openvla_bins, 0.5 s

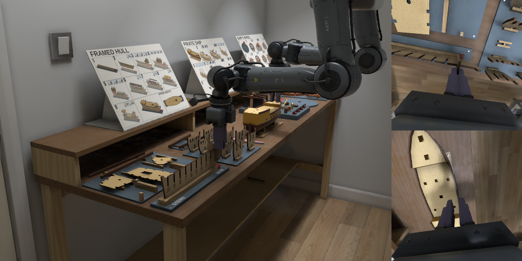R 342 -135 1642, 0 96 28, 86 14 -49, 16. L 75 44 1197, 0 96 28, 52 -24 82, 4. Base. Camera 1277, -1 -96 -28

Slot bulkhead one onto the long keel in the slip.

128 128 128 128 128 128 43 128 128 128 130 128 128 44 128 128 128
